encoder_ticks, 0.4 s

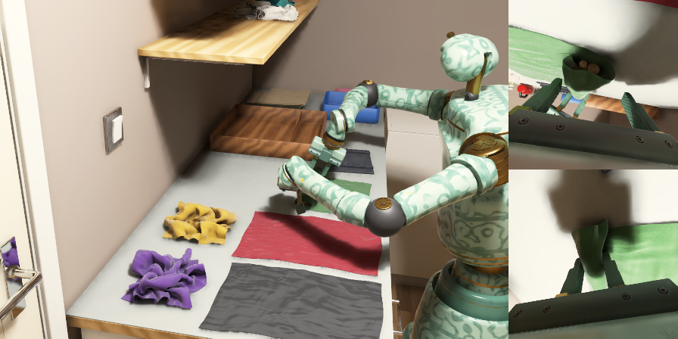R joints 105 25 -94 106 100 -102 27, 556 -73 23, 35 -2 -94, -94 5 -35, 31. L joints 82 38 -69 85 135 -73 -39, 584 69 35, -3 -80 -60, 100 -4 0, 100. Torso joints 193. Base. Camera 466 1579 740, 16 -91 -39, -98 -19 3
3246,2336,981,3258,3185,891,2360,31,2985,2478,1262,3013,3589,1222,1601,100,193,0,0,2048

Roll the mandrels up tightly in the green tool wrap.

3246,2337,981,3258,3185,892,2359,31,3000,2478,1249,3021,3573,1217,1623,97,193,0,0,2048
